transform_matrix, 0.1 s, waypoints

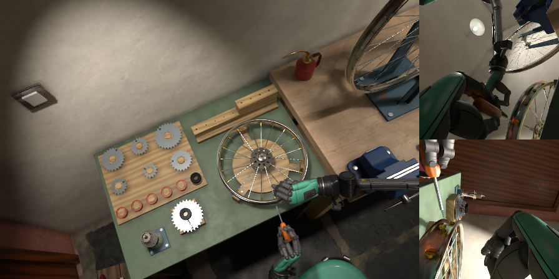R 554 -24 148, 83 36 -42, -24 92 31, 0, tips 21 44 80, 17 48 124, 6 44 75, -10 40 66, -23 39 60. L 429 24 55, 91 -33 24, 40 57 -72, 11, tips 15 -32 124, 23 -59 126, 6 -57 125, -10 -43 56, -22 -42 50. Base. Camera 387 207 1181, 39 -13 -91, -54 -83 -11
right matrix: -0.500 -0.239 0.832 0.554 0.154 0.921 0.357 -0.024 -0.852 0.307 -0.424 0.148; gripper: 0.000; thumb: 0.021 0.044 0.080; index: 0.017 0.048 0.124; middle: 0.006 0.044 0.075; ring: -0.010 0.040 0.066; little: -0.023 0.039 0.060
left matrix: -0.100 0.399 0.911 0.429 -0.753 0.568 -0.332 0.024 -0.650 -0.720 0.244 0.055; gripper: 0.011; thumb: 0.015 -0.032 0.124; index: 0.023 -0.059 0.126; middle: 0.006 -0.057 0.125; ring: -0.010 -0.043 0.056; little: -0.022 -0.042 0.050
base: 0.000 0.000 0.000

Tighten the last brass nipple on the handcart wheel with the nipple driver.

right matrix: -0.510 -0.234 0.828 0.554 0.159 0.920 0.358 -0.023 -0.845 0.314 -0.432 0.148; ring: -0.010 0.040 0.067
left gripper: 0.000; thumb: 0.017 -0.052 0.117; index: 0.021 -0.045 0.120; middle: 0.006 -0.051 0.122
